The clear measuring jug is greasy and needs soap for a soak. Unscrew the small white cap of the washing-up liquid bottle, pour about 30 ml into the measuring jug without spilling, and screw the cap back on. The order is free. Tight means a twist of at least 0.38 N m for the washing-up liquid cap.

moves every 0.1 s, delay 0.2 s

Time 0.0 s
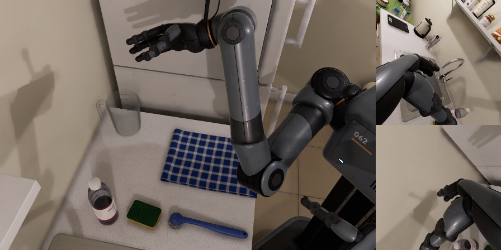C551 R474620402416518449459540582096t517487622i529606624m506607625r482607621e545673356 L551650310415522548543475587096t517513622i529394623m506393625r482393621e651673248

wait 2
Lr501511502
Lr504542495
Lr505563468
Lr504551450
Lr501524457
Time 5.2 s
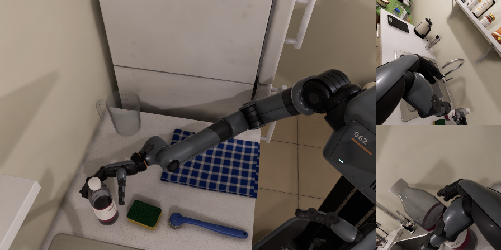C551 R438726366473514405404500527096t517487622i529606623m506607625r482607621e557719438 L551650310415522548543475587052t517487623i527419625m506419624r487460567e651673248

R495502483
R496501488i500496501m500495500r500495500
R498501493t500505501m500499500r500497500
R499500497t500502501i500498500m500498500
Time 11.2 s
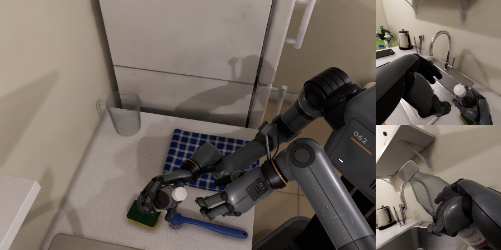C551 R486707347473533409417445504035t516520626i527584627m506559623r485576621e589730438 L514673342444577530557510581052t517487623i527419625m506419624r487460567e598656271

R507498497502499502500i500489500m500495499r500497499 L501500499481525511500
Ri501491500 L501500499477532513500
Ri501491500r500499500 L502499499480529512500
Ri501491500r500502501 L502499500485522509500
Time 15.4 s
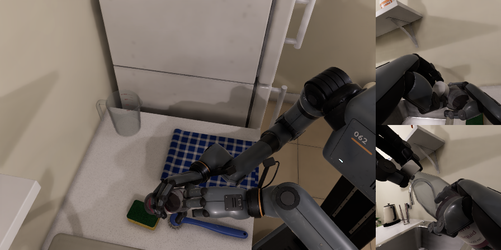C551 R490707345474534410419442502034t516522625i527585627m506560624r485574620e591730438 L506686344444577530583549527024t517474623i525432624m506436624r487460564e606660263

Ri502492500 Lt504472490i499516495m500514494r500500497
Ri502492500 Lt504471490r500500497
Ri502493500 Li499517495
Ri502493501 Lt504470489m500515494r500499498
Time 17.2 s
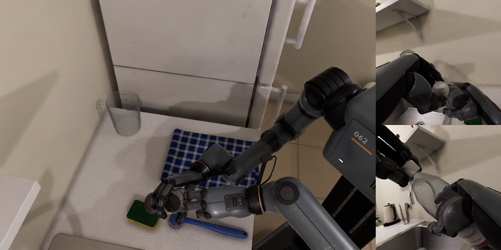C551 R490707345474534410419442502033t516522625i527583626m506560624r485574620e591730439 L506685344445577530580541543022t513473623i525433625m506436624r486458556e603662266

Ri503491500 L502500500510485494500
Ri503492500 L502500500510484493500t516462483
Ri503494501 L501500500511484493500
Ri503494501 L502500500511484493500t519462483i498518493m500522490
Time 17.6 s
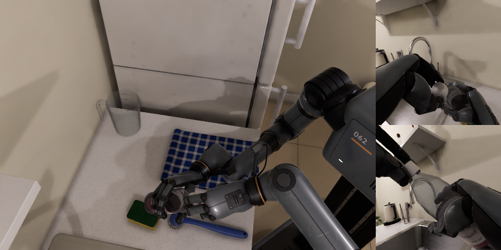C551 R490707345474535410419442501033t515522625i527582626m506560624r485574620e590729439 L506686344444577530571526565022t508473622i525434624m506435625r486458556e598664271

Ri503493501 L502500500511484493500
Ri503492500 L502500501512484493500t522461483
Ri503492500 L502500500512484493500e491493511
Ri503492500 L502500500512484493500e491485511
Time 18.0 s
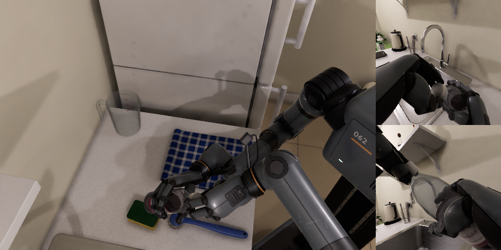C551 R490707345475535410419442500034t515521625i527584627m506560624r485574620e590729440 L506685344444577530556509582022t507473622i525435624m506434625r486458556e594665277

Ri503493501 L500499501511485493500t510461482i498522492m500516492e491486512
Ri503492501 L500498501509487494500t503462483m500512494
Ri503492500 L500498501507490496500t500462483i498524492e495493507
Ri503490500 L499499500505493498500
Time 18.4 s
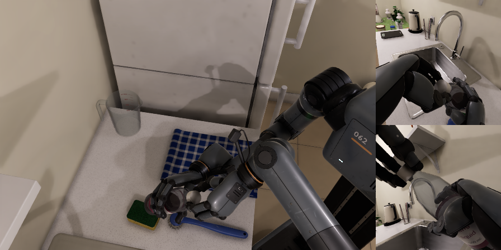C551 R490706345474534410418442502034t517522625i527585626m506560624r485574620e590729439 L507686344445578530536490593020t526473623i525431625m506442623r486458556e591661281

Ri503491500 Lt499466486i498522493m500509496
Ri503493501 L500499500t500463483i498524492m500511494
Ri503493501
Ri503492500
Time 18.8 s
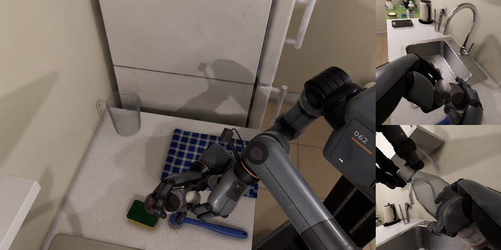C551 R490707345474534410418443502033t517522625i527583626m506560624r485574620e591729438 L507686344445577530528483594021t524473623i526431625m506440623r486458556e590659282

Rt500519497i503491500 L500499500502497499500t499466485i498522492m500511494
Ri503491500 L500499501506492496500t498468487i498521493m500510495e496495506
Ri503493501 L500499502511486494500t499470488i498520493m500509496e494490511
Ri503493501 L499499502515479492500t500471489i498520494e492491515
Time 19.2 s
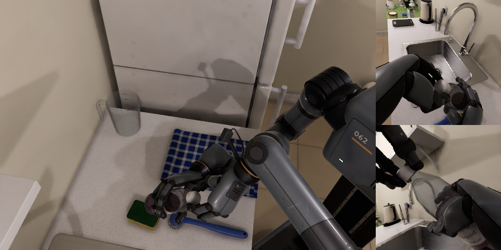C551 R490707345474534410418443502033t517522625i527583626m506560624r485574620e591730438 L507685344445578530524480595021t522472623i526431625m506439623r486458556e589659283

Ri503493501 L499499502518475490500t502472489i498519494e491491517
Ri503491500 L500499502519474489500t502473490e492489516
Ri503491500 L500498501519474489500i499518494e495486513
Ri503491500 L499498501519474489500t502474491e496483512
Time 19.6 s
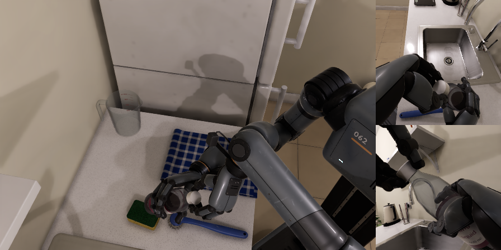C551 R490707345474534410418442502033t516523625i527585626m506560624r485574620e591729439 L506685345445578530489457590022t518472623i526431625m506437624r486458556e586654290

Ri503493501 L499498501519474490500i499518495e498484509
Ri503493501 L499498500519474490500e499485506
Rt500518498i503493501 L499499500520474489500e500488504
Ri503491500 L499498500520473489500e500491503
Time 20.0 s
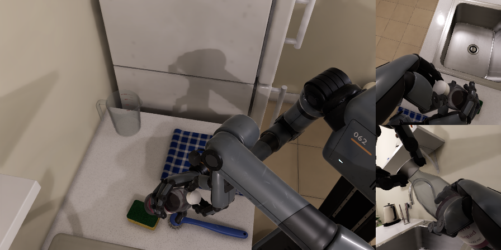C551 R490707345474534410418443502033t516523625i527584626m506560624r485574620e590730439 L506685345445578530450440563022t517473623i525431625m506438624r486458556e585647294

Ri503491500m500496499 L498498499519473490500e501497500
Ri503491500 L498498499519474490500
Rt500519497i503492501 L499499499520474490500
Ri503493501m500495499 L499499499520473490500
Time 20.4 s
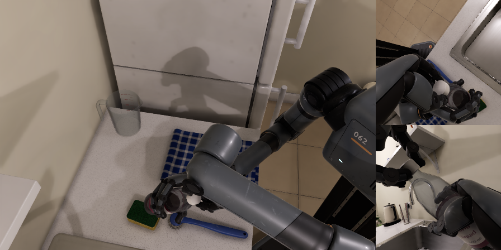C551 R490706345474534410418443502034t516522626i527584626m506561624r485574620e590730439 L506684345445578530423439519022t517473623i525431625m506437624r486458556e585646295

Ri503492501 L499499499519473490500
Ri503491500 L499499499519474490500
Ri503490500 L499498499519474490500i499517495m500510496
Ri503491500 L499498499519474490500
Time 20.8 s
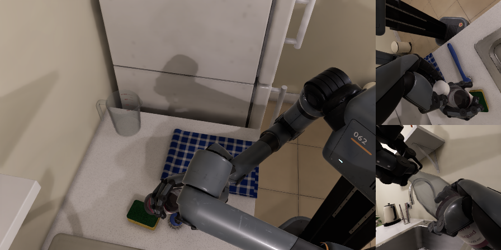C551 R490707345474534410418443502034t516523625i527586626m506561625r485574620e590730439 L505684345445578530417453469022t517473623i525431625m506438624r486458556e585654291

Ri504492501m500494498 L499499499519474491500
Ri504493501 L499499498520473491500
Ri504492501 L500499498520473490500
Ri503491500 L500499498519474490500
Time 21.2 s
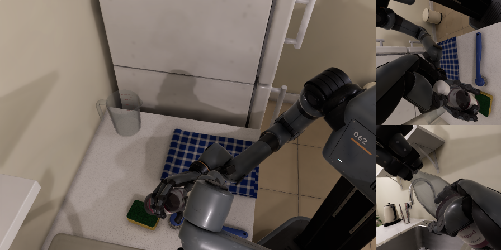C551 R490707345474534410418443502033t516523625i527585626m506561625r485574620e590730439 L505683345445578530433480429022t518473623i525431625m506437624r486458556e589663283

Ri503491500 L500499498519474490500
Ri503491500 L500499499519473490500
Rt500518497i504492501 L500499499519474490500
Ri504493501 L500499498519474491500
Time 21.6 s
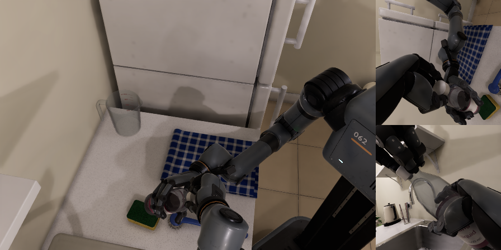C551 R490706345474534410418443502033t516523625i527584626m506561624r485574620e590730438 L505683344445578530467512407022t518473623i525431625m506437624r486458556e596673276

Ri504492501 L501500498519474490500e521522487
Ri504491501 L501499499519474490500
Ri504491501 L501499499519474490500
Ri504490501 L501500499519474490500
